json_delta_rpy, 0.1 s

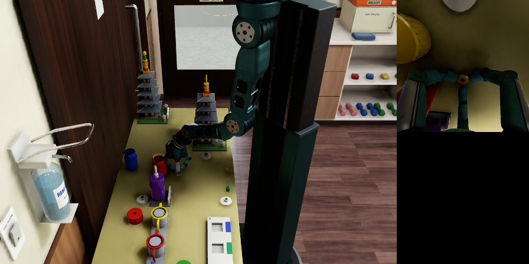R 189 -305 725, 1 0 -100, -51 86 0, 24, tips 0 -20 137, 18 10 137, -18 10 137. Base. Camera 837 769 1808, -48 -67 -57, -81 59 -1

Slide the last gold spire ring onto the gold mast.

{"arm": {"position": {"x": -0.5, "y": 0.1, "z": -2.7}, "grip": 0.11, "thumb": {"thumb_x": 0.0, "thumb_y": 1.0, "thumb_z": 0.0}, "index": {"index_x": -1.5, "index_y": -0.8, "index_z": 0.0}, "middle": {"middle_x": 1.7, "middle_y": -1.0, "middle_z": 0.0}}}
